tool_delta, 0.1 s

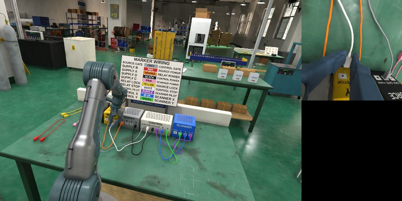R -218 635 962, -24 97 5, -95 -25 20, 14. Base. Camera 1481, 3 41 91, 100 -8 0

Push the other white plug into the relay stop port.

R495501501500500500486 B500500500
